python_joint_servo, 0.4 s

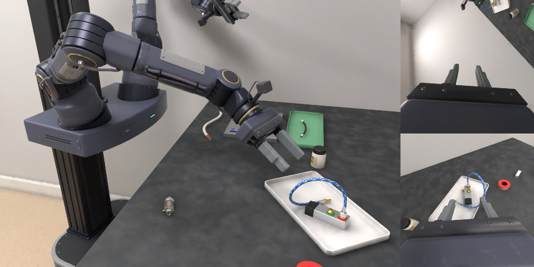R joints 18 57 37 79 59 -45 90, 741 -212 119, 81 -18 -56, -22 -98 0, 60. L joints -31 -17 -50 126 84 47 -78, 435 235 373, 80 -60 1, 38 50 -78, 40. Torso joints 475. Camera 892 -901 504, -43 80 -43, 88 47 -2
right.servo_j([0.311, 1.001, 0.649, 1.386, 1.021, -0.778, 1.564])
right.gripper.move(0.060)
left.servo_j([-0.540, -0.288, -0.870, 2.199, 1.459, 0.814, -1.364])
left.gripper.move(0.040)
torso.move(0.475)

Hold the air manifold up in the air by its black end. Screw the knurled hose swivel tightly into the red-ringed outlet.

finish()
